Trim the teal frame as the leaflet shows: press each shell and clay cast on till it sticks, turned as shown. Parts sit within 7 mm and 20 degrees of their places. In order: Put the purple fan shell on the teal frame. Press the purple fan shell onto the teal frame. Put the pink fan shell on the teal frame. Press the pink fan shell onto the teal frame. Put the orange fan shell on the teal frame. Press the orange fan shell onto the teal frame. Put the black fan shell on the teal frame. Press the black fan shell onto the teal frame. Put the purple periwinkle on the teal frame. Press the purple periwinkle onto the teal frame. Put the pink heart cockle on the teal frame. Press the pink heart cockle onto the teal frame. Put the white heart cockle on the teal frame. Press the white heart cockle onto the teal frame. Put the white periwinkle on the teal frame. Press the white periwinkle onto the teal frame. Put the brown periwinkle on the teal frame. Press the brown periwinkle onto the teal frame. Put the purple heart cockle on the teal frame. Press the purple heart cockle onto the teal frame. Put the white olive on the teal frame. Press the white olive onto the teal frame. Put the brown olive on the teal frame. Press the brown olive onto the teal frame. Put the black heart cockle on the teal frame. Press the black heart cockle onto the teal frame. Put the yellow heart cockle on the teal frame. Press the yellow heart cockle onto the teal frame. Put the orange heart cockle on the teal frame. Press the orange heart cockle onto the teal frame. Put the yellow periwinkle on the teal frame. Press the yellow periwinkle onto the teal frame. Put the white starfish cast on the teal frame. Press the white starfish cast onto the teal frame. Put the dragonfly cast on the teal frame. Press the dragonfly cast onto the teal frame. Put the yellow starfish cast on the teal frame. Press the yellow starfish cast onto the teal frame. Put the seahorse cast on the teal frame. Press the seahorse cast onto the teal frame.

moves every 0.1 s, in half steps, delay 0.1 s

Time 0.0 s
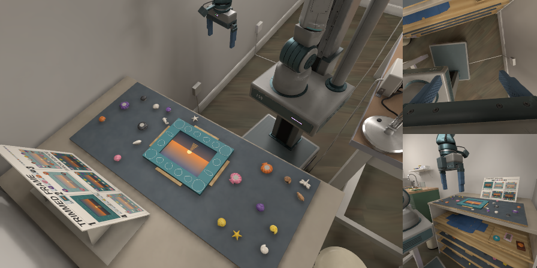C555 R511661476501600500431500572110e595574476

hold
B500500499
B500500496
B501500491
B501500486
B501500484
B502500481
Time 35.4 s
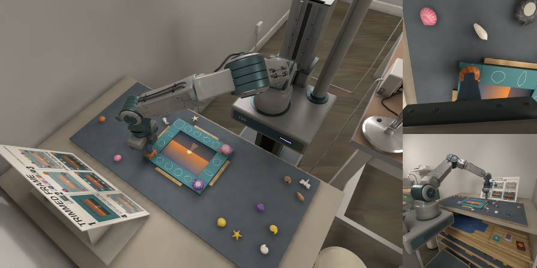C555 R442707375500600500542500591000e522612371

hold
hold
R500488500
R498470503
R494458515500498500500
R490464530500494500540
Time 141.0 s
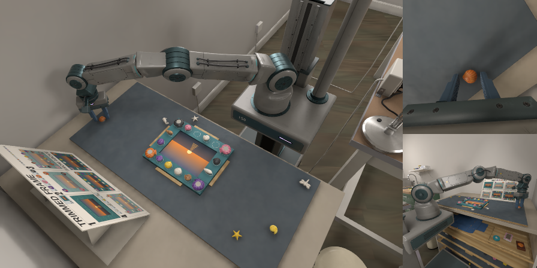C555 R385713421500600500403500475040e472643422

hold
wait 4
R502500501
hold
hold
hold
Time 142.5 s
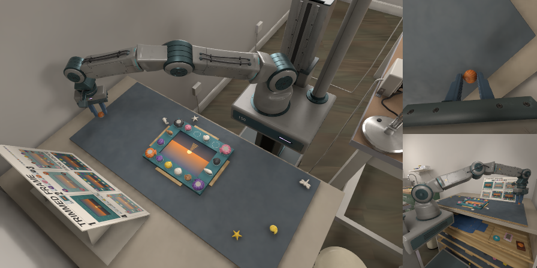C555 R388703420500600500402500481027e475634420

R597476470498556499500
R609486467498562499500
R615496463500566497500
R616500462500566497500e585430446
R615500463500568497500
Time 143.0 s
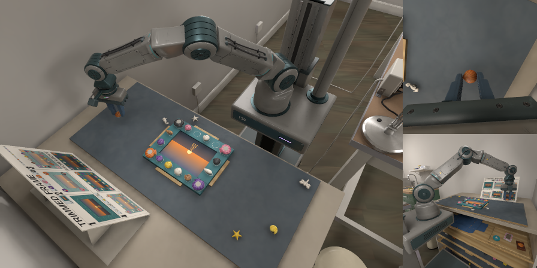C555 R412697413499600499404499529027e495608407

R615500463501568498500
R615500466501566498500
R613502465500566497500
R615502463500566497500
R613502462500566497500e588466478
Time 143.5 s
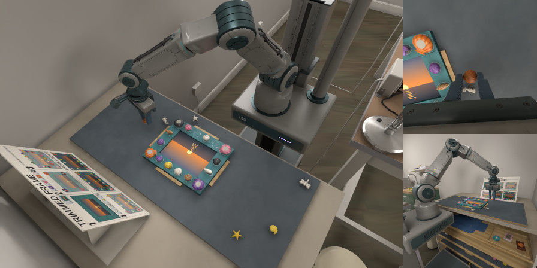C555 R441697404499600500437500577027e517594397

R613500462500566497500e590470482
R615500463500568497500e590470490
R615500463500568497500e591470498
R615502463500568497500e591474505
R612502464501566498500e590476510
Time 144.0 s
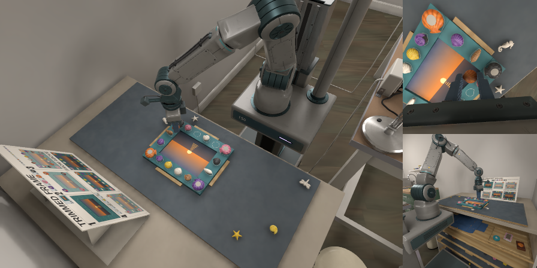C555 R470697395500600500491500600027e540585395

R612500464501566498500e588478516
R605500466498562499500e585482516
R597502470500556497500e576490514
R575502476500544497500e562494511
R554500481501532498500
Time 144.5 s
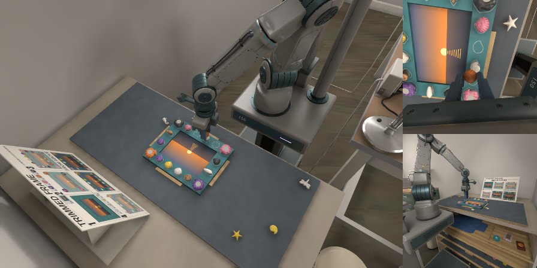C555 R497697386500600500545501589027e562580398

R530500490500518500500
hold
hold
hold
hold
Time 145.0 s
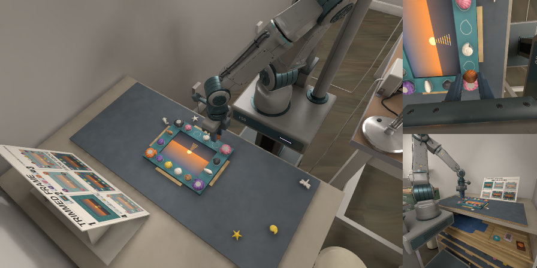C555 R504697384500600500558500582027e569580400

hold
hold
R498500499
hold
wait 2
R497524500500500500509
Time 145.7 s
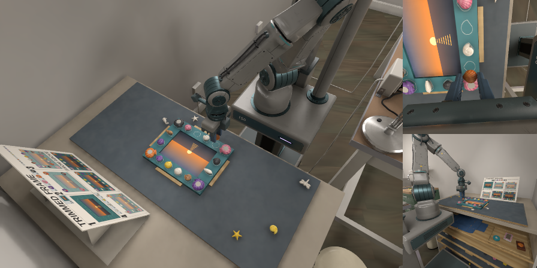C555 R504697384500600500558500582027e568580399

R496548502
R494556501
R497546500
R500532500500500500509
R500522500
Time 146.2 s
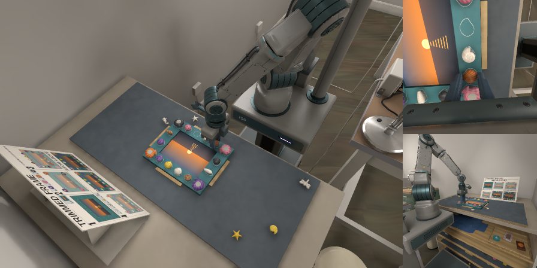C555 R503708384500600500558500582028e563583392

R500510500
R500506500500500500510
R500504500500500500508
hold
hold
